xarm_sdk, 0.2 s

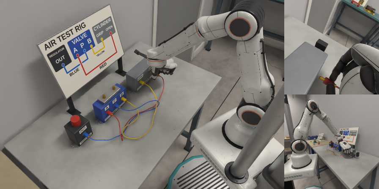R 586 102 52, 16 8 -98, 42 -91 0, 0, tips 25 51 155, 26 79 157, 10 64 90, -15 61 80, -31 59 73. Base. Camera -209 670 957, 58 -34 -74, -51 -86 0
arm.set_servo_cartesian([585.6, 101.9, 51.9, -179.9, -10.2, 24.6])
arm.set_gripper_position(0)
arm.move_thumb(24.8, 51.3, 155.0)
arm.move_index(25.8, 79.2, 157.1)
arm.move_middle(9.5, 64.1, 89.5)
arm.move_ring(-14.7, 61.4, 79.9)
arm.move_little(-31.1, 59.4, 72.6)
base.move(0.0, 0.0, 0.0)

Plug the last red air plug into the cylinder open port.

arm.set_servo_cartesian([588.8, 102.6, 53.1, -180.0, -10.7, 24.7])
arm.set_gripper_position(2)
arm.move_thumb(27.7, 71.4, 144.0)
arm.move_index(29.6, 60.9, 145.9)
arm.move_middle(9.5, 64.2, 90.3)
arm.move_ring(-14.6, 61.4, 80.0)
arm.move_little(-30.7, 59.4, 73.3)
